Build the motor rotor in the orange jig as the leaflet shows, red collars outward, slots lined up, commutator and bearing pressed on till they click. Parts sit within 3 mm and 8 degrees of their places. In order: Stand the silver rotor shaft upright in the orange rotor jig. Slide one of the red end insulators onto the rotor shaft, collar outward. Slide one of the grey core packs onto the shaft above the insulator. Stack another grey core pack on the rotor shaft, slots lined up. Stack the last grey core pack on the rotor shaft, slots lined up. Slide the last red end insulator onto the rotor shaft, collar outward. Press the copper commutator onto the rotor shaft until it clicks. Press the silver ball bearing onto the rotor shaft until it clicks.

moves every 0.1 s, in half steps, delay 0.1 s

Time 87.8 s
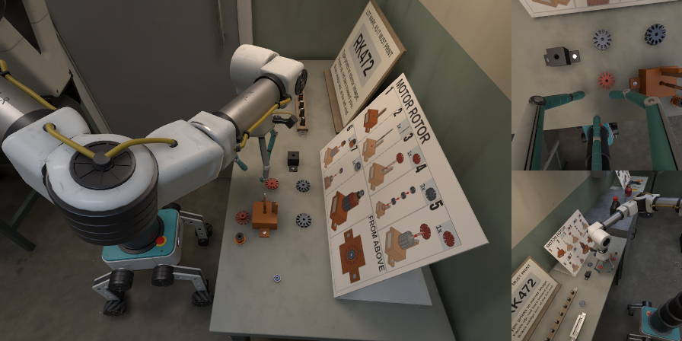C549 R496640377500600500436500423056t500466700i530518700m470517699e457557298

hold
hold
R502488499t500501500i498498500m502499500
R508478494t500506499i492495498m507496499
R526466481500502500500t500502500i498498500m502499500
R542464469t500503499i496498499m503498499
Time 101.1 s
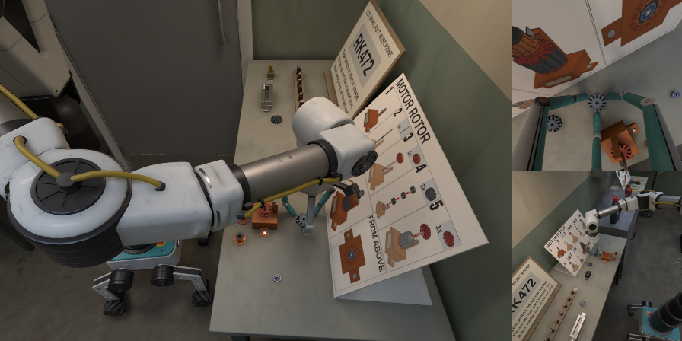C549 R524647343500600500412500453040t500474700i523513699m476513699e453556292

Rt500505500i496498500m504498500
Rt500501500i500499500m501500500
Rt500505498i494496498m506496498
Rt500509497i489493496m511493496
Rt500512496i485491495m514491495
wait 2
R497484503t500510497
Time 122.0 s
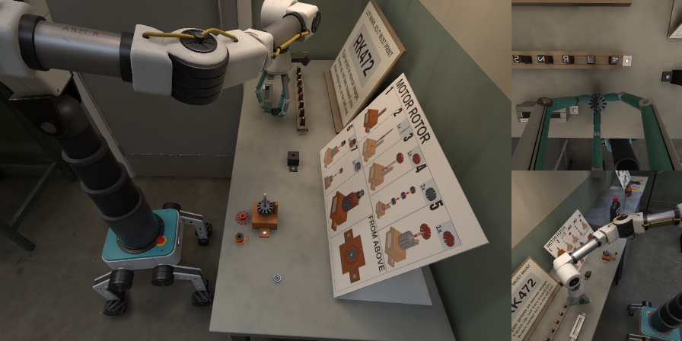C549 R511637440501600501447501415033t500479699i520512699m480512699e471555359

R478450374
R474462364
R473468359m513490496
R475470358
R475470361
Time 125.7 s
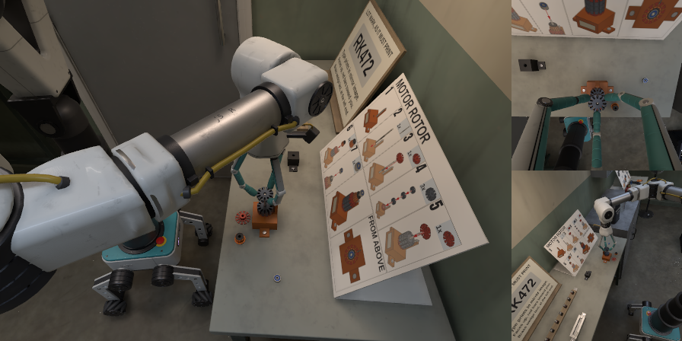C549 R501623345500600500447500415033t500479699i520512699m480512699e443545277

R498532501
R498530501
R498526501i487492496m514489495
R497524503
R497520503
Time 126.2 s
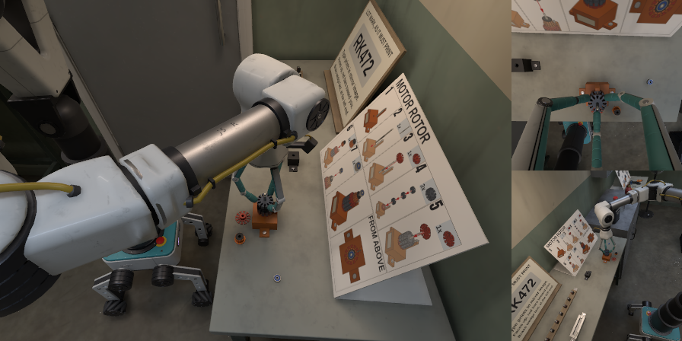C549 R501629345500600500447500415033t500479699i520512699m480512699e443548278

R497516503
hold
R498504501
hold
hold
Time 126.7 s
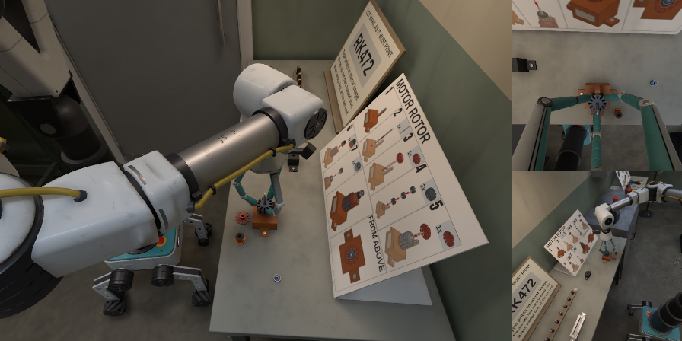C549 R501633345500600500447500415033t500479699i520512699m479512699e443549278

hold
R497494503t500508498i490494497m511493497
R497490503t500503499i497498499m504498499
R497478503t500499500i501500500m499500500
R497460503499498498500t500499500i501501500m499500500
R488432502499496498500t500498500i502501500m498501500
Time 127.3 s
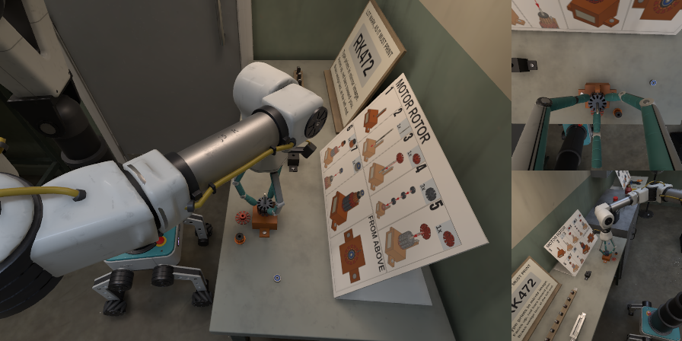C549 R501631345500600500447500415036t500477699i521513699m478513700e443549278

R474410503500494500500t500498500i502501500m498501500
R438424504500494500500t500494500i505502500m495503500
R409460505500494500500t500493500
R407524503
R430572503
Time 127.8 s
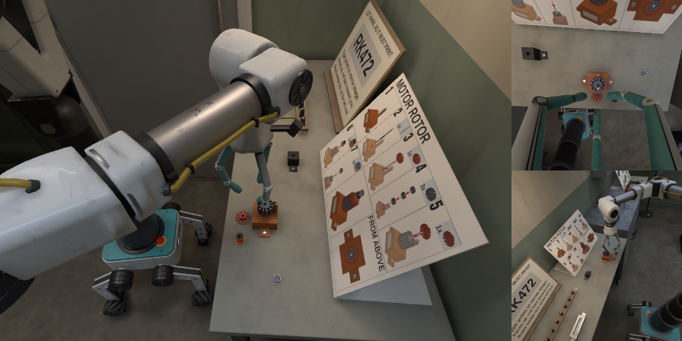C549 R494620345501600500450501414046t500471699i526515699m474515700e440544274

R458600503500498503500
R481600502
R491578502
R496552501
R497530503e496506498
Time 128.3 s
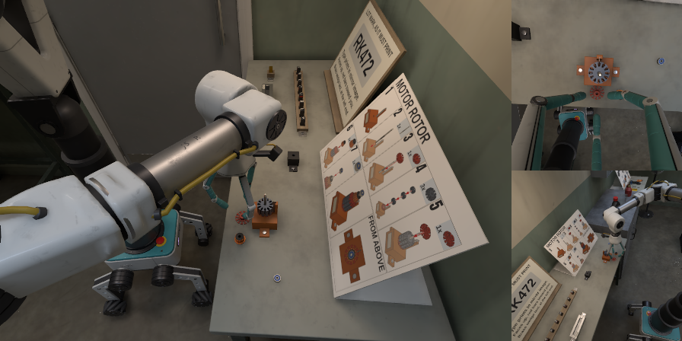C549 R485635345500600500451500413049t500469699i527516699m473516700e436549273

Re497498497
R497506503
hold
hold
R498498501
hold
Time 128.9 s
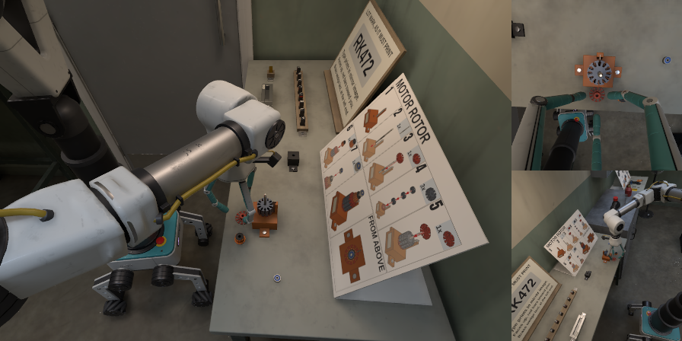C549 R485640345500600500451500413049t500469699i527516699m473516700e437550273

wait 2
R498508501t500502500i499499500m502499500
R497518500t500504500i495497499m506497499
R497532500t500501500i499499500m501499500
R497538500
R498534501
R498526501
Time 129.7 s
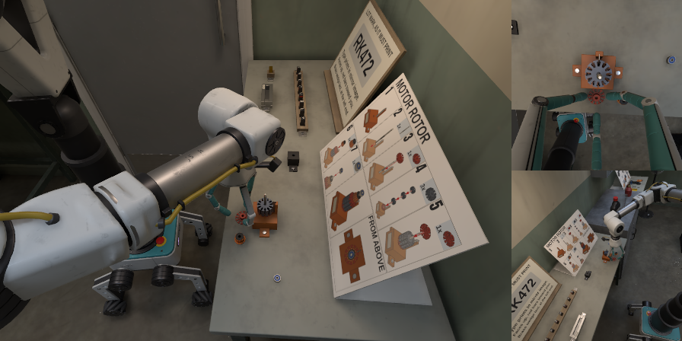C549 R485644345500600500451500413044t500471699i525514699m475514699e437552273

R498514501
hold
hold
R500500503t500502500i498499500m502499500
R501500502t500504500i496498500m504498500
Rt500504500
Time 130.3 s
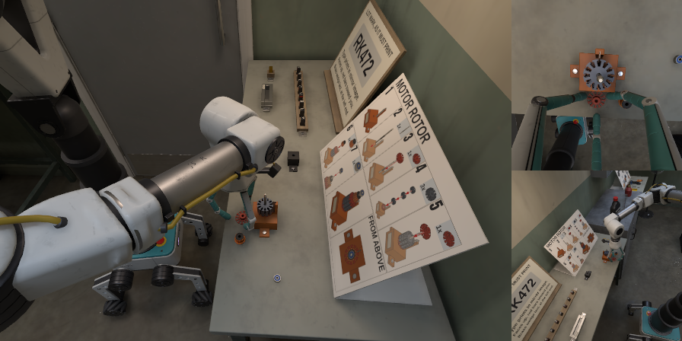C549 R485647345500600500451500413045t500471699i525514699m475514699e437553274

Rt500504500i496498500m504498500
Rt500504500i496498500m504498500
Rt500504500m504498500
Rt500499500i501500500m504498500
Rm504498500
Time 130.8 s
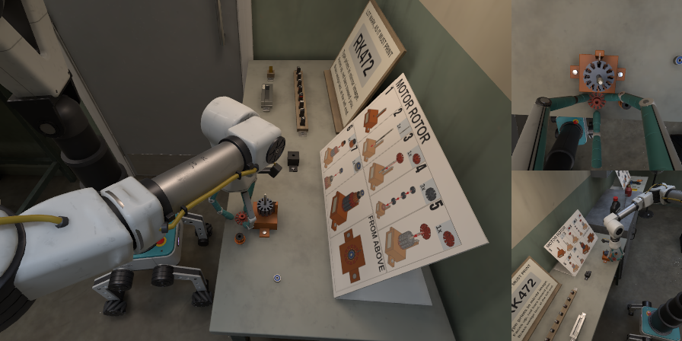C549 R486647345500600500451500413034t500477699i520512699m480512699e437553274

Rm504498500
Rm504498500
R498498501m504498500
R498490501t500501500i499499500m501499500
R498476501t500505499i494496499m505497498
R498448501t500507498i491495498m507496497
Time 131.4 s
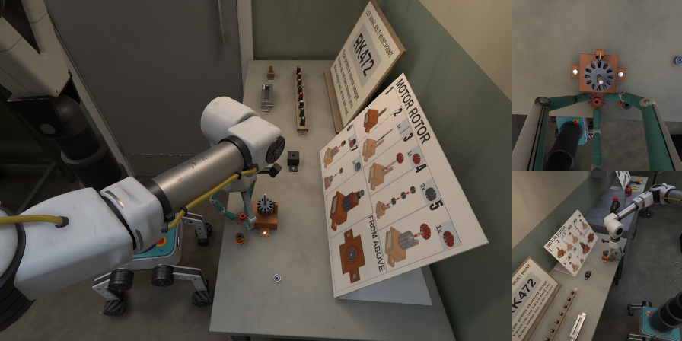C549 R486647345500600500451500413032t500475699i522512699m485509699e437553274

R497420503t500508498i491495497m509495497
R497394503500502500500t500499501i501501501m498501502
R498380504500504500500t500500502i500500502m499501503
R507374502500506500500t500500502m499500503
R517382502500506500500t500504501m503498501
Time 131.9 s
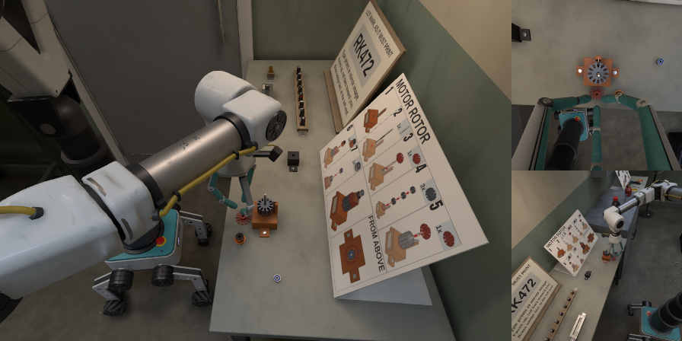C549 R486633345500600500450500413020t500481699i515509699m489506699e436548272

R537410501500506500500t500505500i497498500m504497500
R551444502500506500500t500505500i496498501m505497500
R551474502t500506500m505497500
R538490503t500505500i496498500m504498500
R523496502t500505500i495497500e511492507
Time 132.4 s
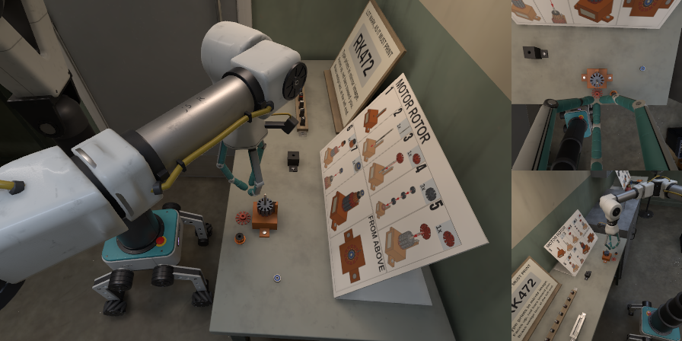C549 R492617345500600500447501415008t500487700i511506700m494503700e439544274

Rt500506500i495497500e504492502
Rt500506500i495497500
R501498502t500502499i497498499m503498499
Rt500506498i492496497m507495497
Ri492496497
Rt500506498
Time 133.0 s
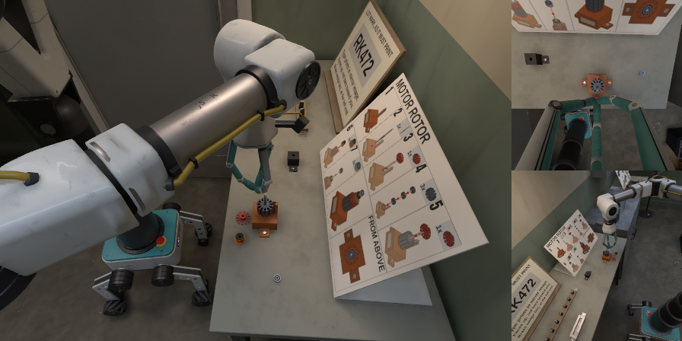C549 R496617345500600500447500415000t500493700i506503700m496503700e441543275

Ri493496497
R496498501
R486498501t500501499i497499498m502498498
R476500502t500493500i505503499m494503499
R454512501t500488499i510506499m488506499
R440532502t500489500i510506500m489506500
R446562503
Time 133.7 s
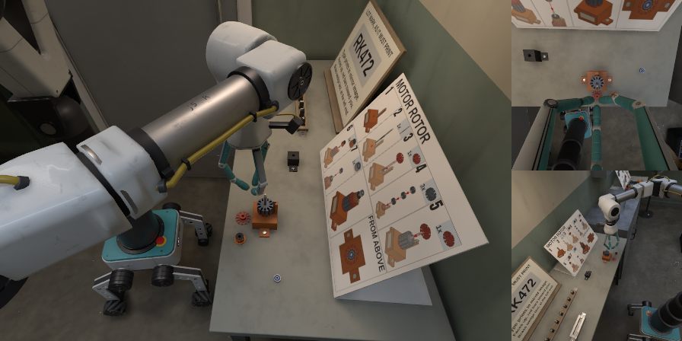C549 R492618344501600500447501416015t500485699i512507699m488507699e440543274

R464586503498500501500
R484592503m499501500
R494584502
R496564501
R494542502
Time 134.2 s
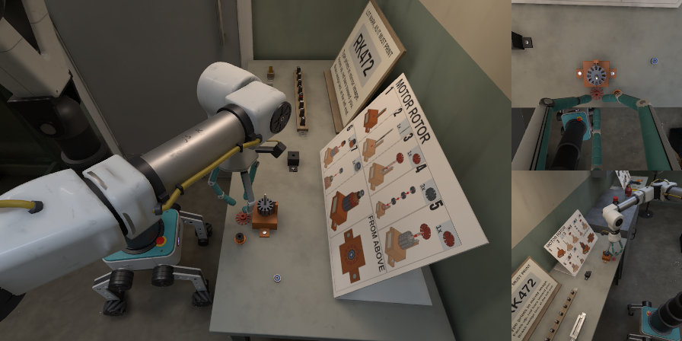C549 R487632345500600500446500416024t500482699i516509699m484509700e437548273

R497522503
hold
R498504501
hold
hold
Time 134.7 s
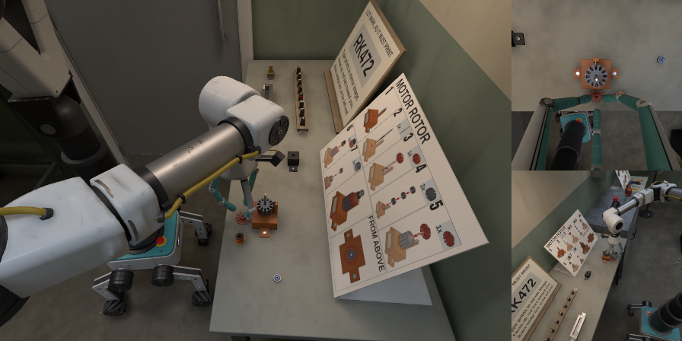C549 R487638344500600500447500415025t500482699i516509699m484510700e437550273

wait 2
R497508503
R497520503
R495534504
R497542503
R497538503
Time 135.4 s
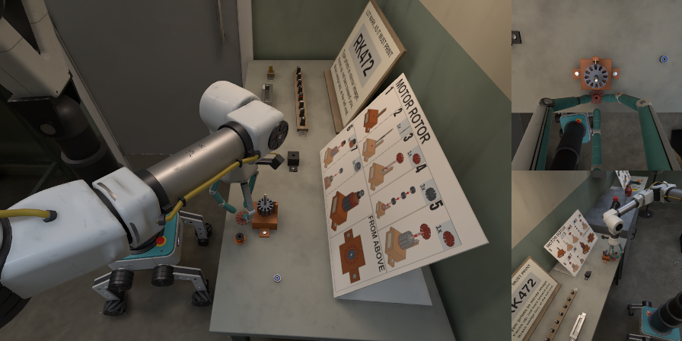C549 R487640345500600500446500416025t500482699i516509699m484510700e437551273

R496530501
hold
hold
hold
hold
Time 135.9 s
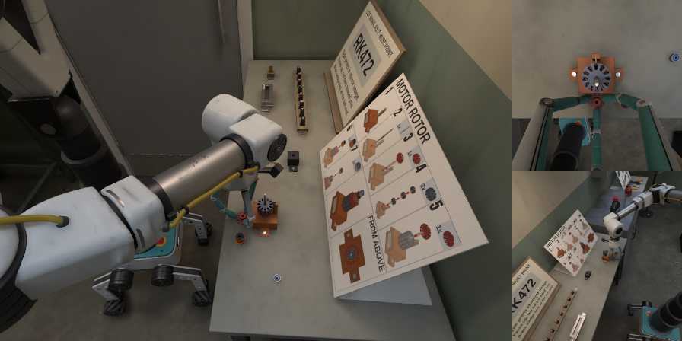C549 R486646345500600500447500415025t500482699i516509699m484510700e437553274

R498498501
hold
Rt500503500i498499500m502498500
Rt500505500i496498500m504497500
Rt500505500m504497500
Rt500505500i496498500m505498500
Rt500501500i496498500m501500500
Rt500503499i496498499m505498498
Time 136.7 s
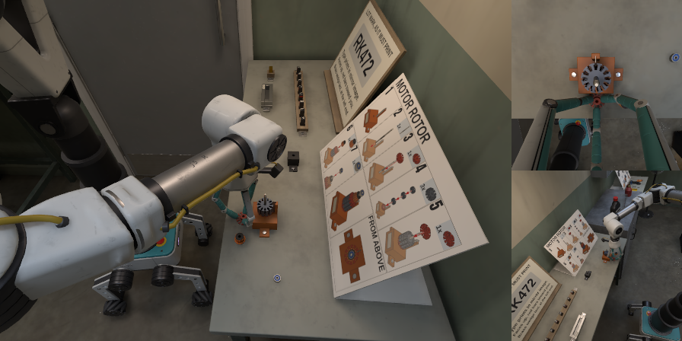C549 R486646345500600500447500415017t500486700i513508700m486508700e437553274

Rt500508497i490494496m511493496
Rt500510496i488493495m514492495
Rt500507497i492494496m507496497
Rt500508497i490492495m508496496
Rm508496497
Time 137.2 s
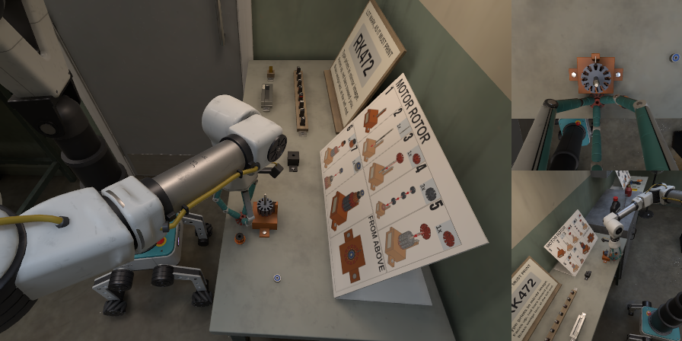C549 R486646345500600500447500415010t500489698i511507699m491505698e437553274

hold
hold
R497488503
R497474503
R498448501
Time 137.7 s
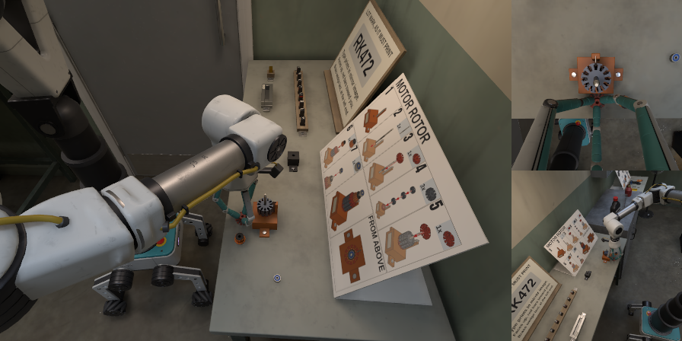C549 R486646345500600500447500415010t500489698i511507699m491505698e437553274

R498424501
R500398503
R500382503
R505376503e500456490
R514382501t500507498i490491496m509497497e506456495
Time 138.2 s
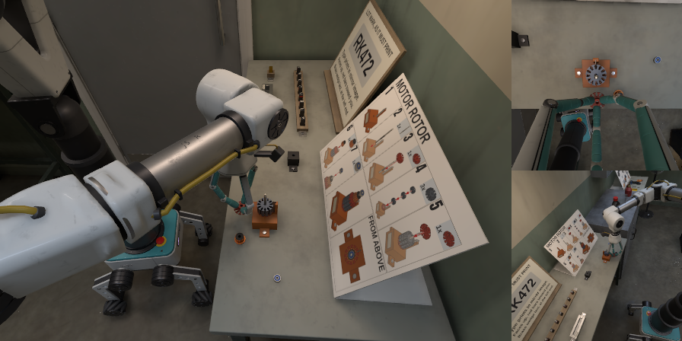C549 R487632345500600500446500416010t500489698i511507699m491505698e436548272

R531410500
R547444501
R548472502
R538488503
R521496504
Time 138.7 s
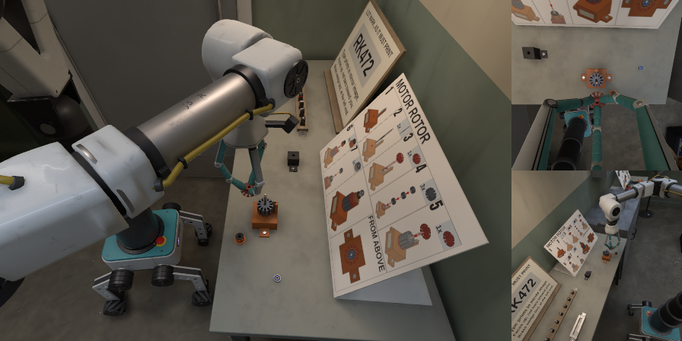C549 R492617344500600500447500415010t500489699i512506699m492506698e440543274

R510498502
Ri488493495m507495497
R501498502
hold
hold
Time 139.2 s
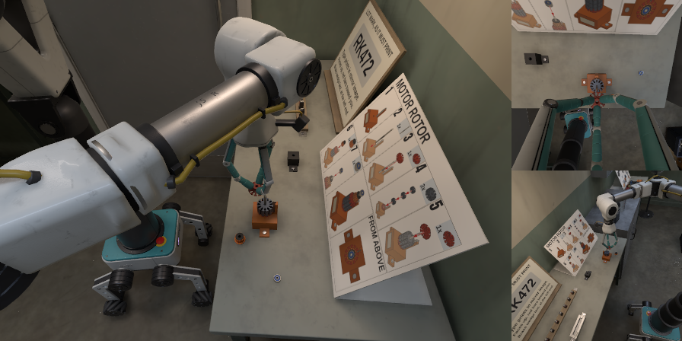C549 R496616345500600500447500415010t500488699i512506699m492505698e441543275

hold
R507502502500512497500
R517506502498522494500
R523512502498528494500
R521514504496526495500
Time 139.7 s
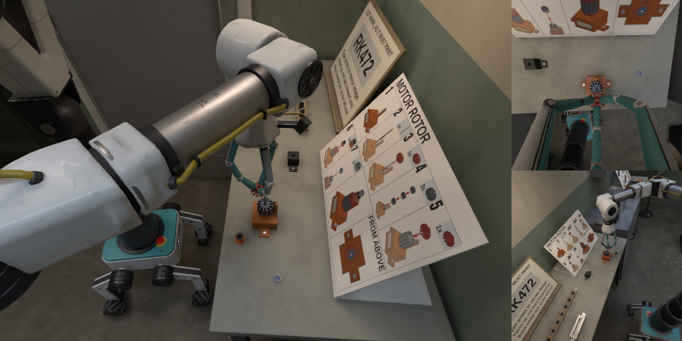C549 R498617344501600499441500419010t500488699i512506699m491505698e442543275

R514514504
R507514502497510497500
R501514502
R498516501
R497518503
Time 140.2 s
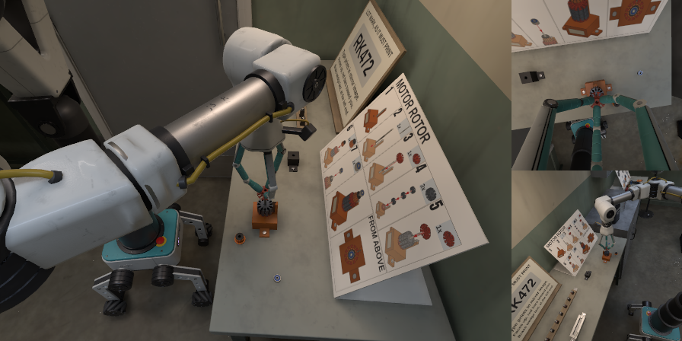C549 R500620344503600498434500425010t500488699i512506699m491505698e443544277

R495522504
R495528504
R497534503
R497534503t501508498i489491495m507496498
R497530503
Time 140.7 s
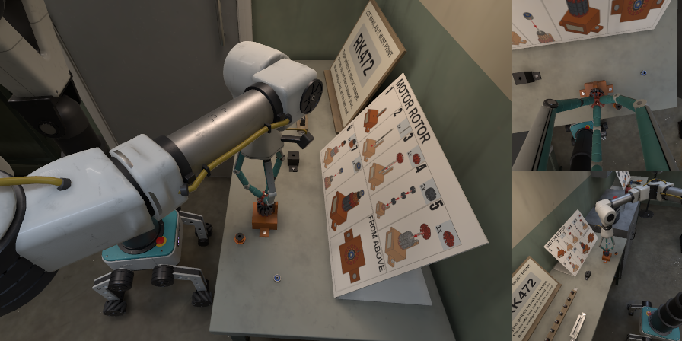C549 R500625345503600497434500425010t500488699i512506699m491505698e443546277

R497522503
R498516501
hold
R498504501
hold
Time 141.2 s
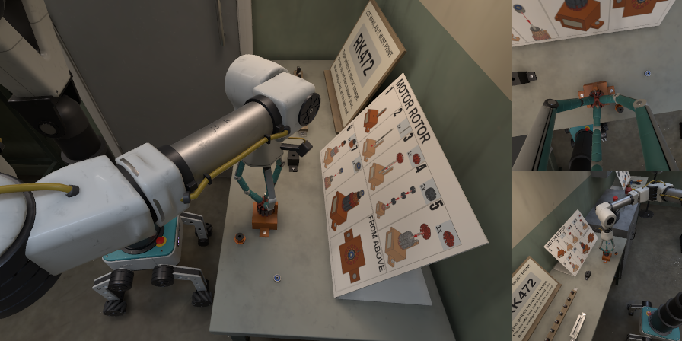C549 R500630345503600498434500425010t500488699i512506699m491505699e443548277

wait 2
R497494503t501506498i491494496m505497498
R497490503t500502499i497498499m502499499
R497480503500494500500t500499500i501500500m499500500
R498466501501488502500t500499500i501500500m499501500
R495446497501476502500t500498500i502501500m498501500
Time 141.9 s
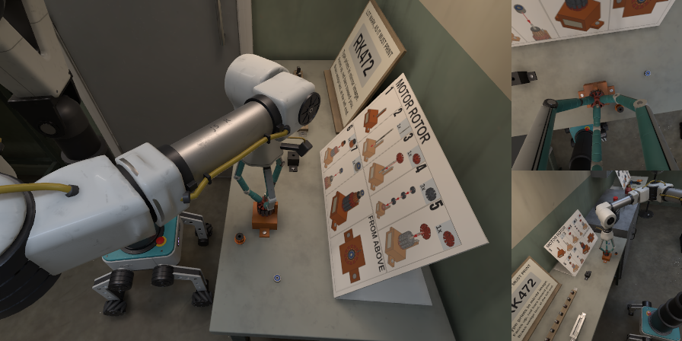C549 R500629345503600498434500425012t500487699i513506699m491505699e443548277

R487432490500466503500t500498500i502501500m498501500
R469436471501456504500t500494500i505503500m494503500
R449452454501452504500t500491500i507505500m491505500
R435478436503450503500t500492500m492505500
R430502433503450503500
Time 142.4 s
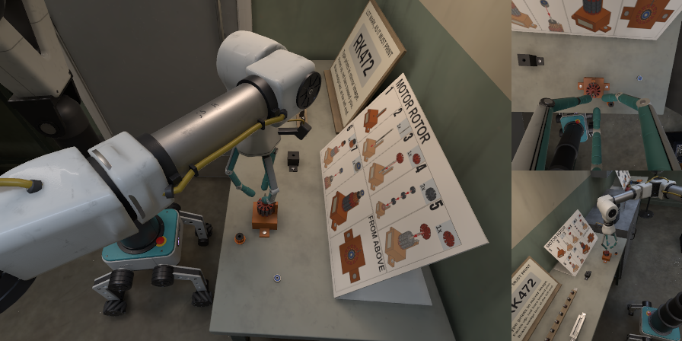C549 R498620342502600499449500414022t500482699i517509699m486508699e439544273

R439542444503460503500m498501500
R454580460500474503500m499501500
R474602477m499500500e474516487
R487602490
R493580498
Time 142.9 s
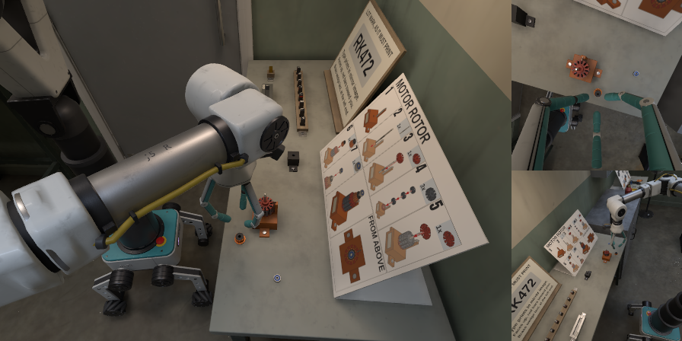C549 R487627331500600500475500403036t500476699i521512699m479512699e428543265

R496556501m500500501
R496532501
R497516503
hold
hold
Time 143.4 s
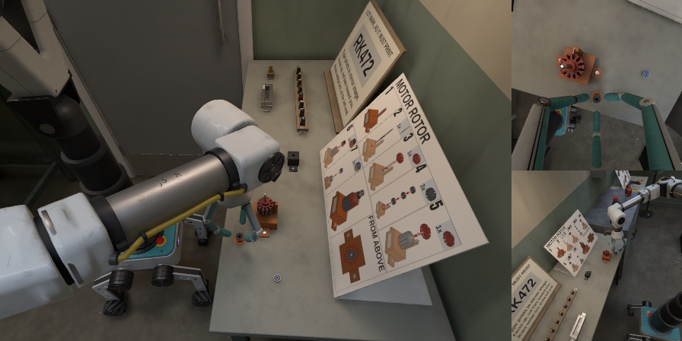C549 R486639330500600500475500403036t500476699i521512699m479512700e428546266

hold
hold
R497508503
R496518501
R496532501
R496538501
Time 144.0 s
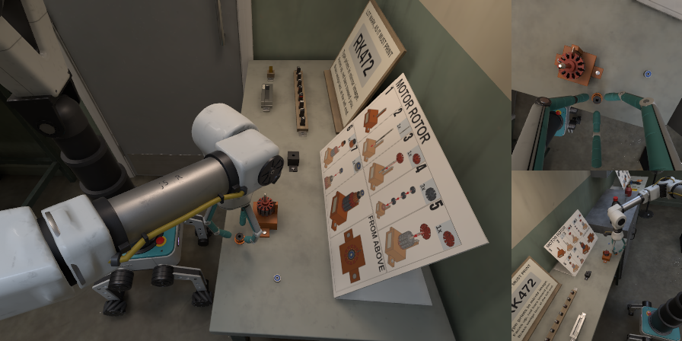C549 R486641330500600500475500403036t500476699i521512699m479512700e428547266

R498534501
R498524501
R498514501
R497506503
hold
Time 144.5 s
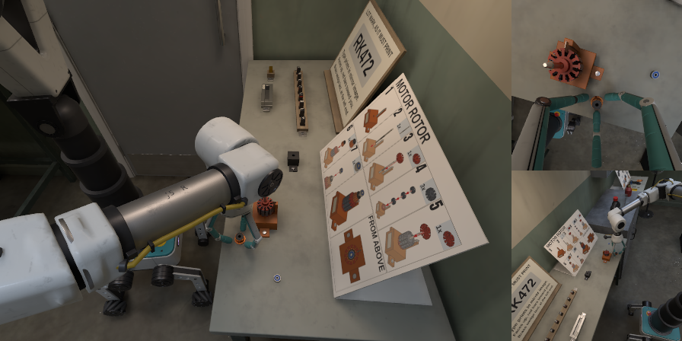C549 R486647330500600500475500403036t500476699i521512699m479512700e429549267

hold
Rt500504500i496498500m504497500
hold
Rt500504500
Rt500504500i497498500m504498500
Rt500504500i497498500m504498500
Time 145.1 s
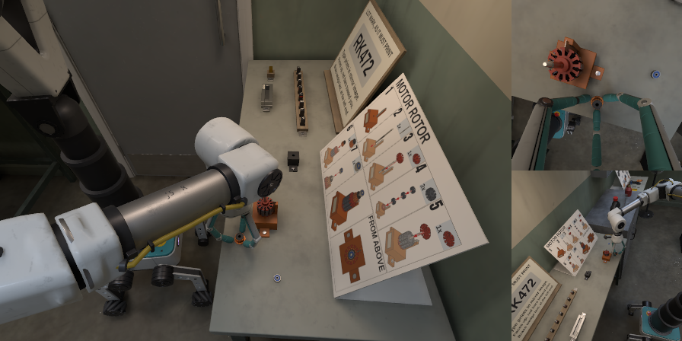C549 R486647330500600500475500403028t500480699i518510699m482510699e429549267

Rt500504500i497498500
Rt500504500i497498500m504498500
Rt500504500i497498500
Rt500504500i501500500m504498500
Rt500505498i493496498m506496498
R498500501500502500500t500506498i491495497m508495497
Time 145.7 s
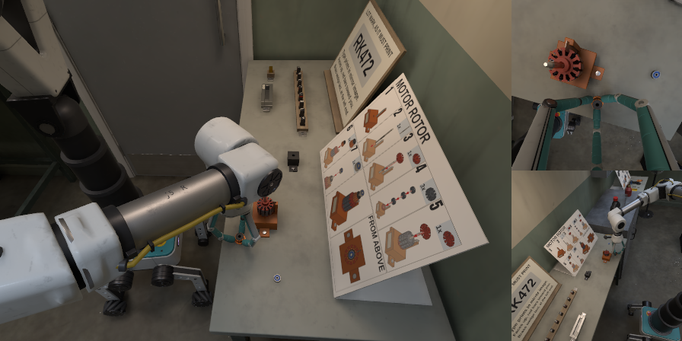C549 R486647330500600500475500403019t500486700i515508699m486508699e429549267

Rt500506498i489494497m509494497
Rt500507498m510495497
Rt500508497i488494496m511494496
Rt500509497i487493495m512494496
Rt500510497i485492495m514493495
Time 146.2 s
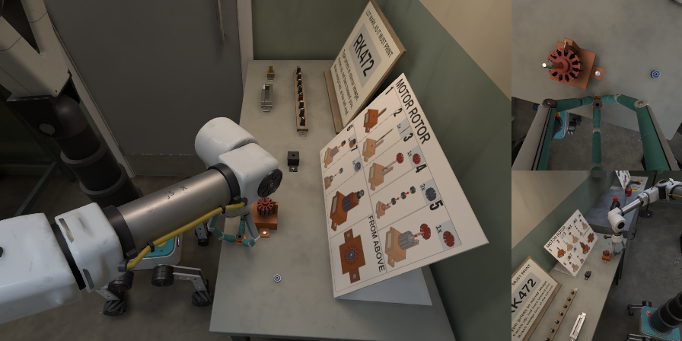C549 R486647330500600500474500403015t500487699i513508699m487507699e429549267

Rt500511496i484491494m515493494
Rt500512496m515491494
Rt500513495i483490493m517490493
R498492501i482489493m518490493
R498480501t500515495i480488492m519489492
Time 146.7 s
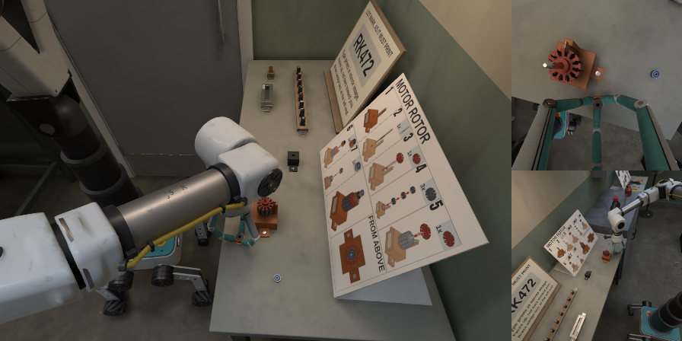C549 R486647330500600500474500403014t500488698i512507699m488507699e429549267

R498454501
R498418501500504500500
R497388503500512500500
R498364501500520500500
R507366515501528502500
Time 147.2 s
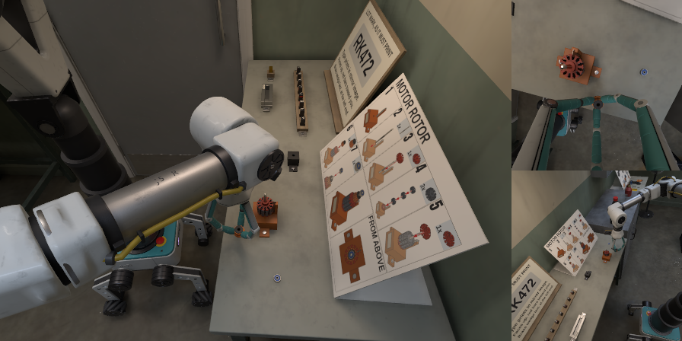C549 R486635330500600500471500404014t500489698i513508699m488507699e428546266

R527380537501534502500
R544414560501536502500e560486536
R558450574498532501500e573502549
R554478570498524501500e570506551
R543492556500516500500
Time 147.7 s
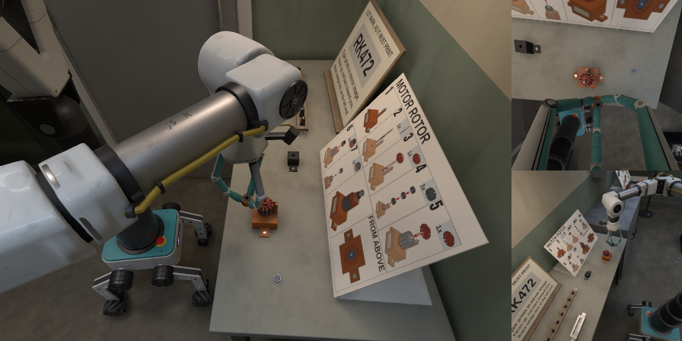C549 R493617338500600501452500412014t500489698i513508699m488506699e434542269

R526498535499510498500
R512498521t500514495i479488491m520490492
hold
hold
R500498503
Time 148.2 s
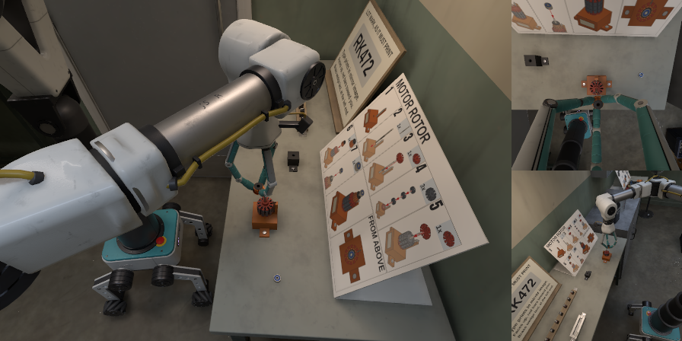C549 R497616344500600500447500415014t500489698i513508699m488507699e441543275

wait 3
R497498503500502500500m520491492
R501500504500504500500
R505502503500508500500
R508506504500510500500
R511506504500510500500
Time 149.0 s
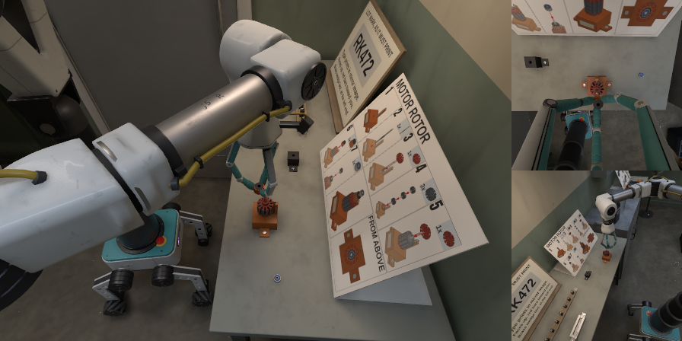C549 R498617345500600500445500416014t500489698i513508699m488507699e442543276

R509508505499510498500
R508508504499510498500
R508510504499508498500
R505510503500506500500
R503512503500504500500i478488491m521492492
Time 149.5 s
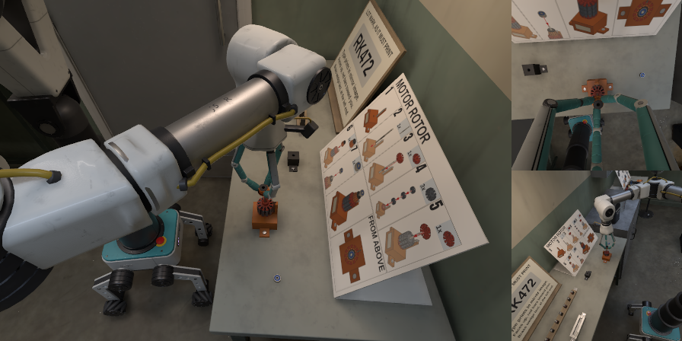C549 R500619345500600500440500420014t500489698i513508699m488507699e443544277

R500512503
R497512503
R497512503
R497514503
R497514503
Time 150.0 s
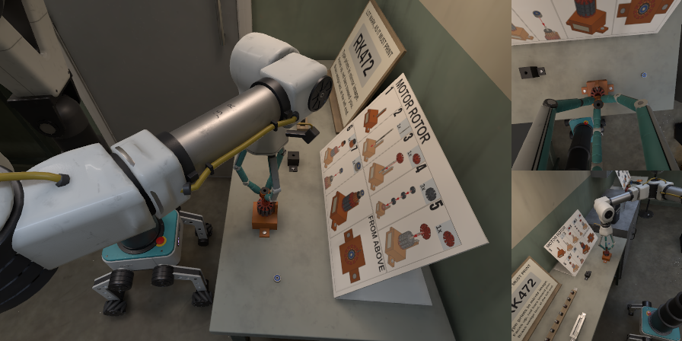C549 R501622345500600500438500421014t500489698i513508699m489507699e443545277

R496514501
R496514501
R496514501
R497514503
R498514501
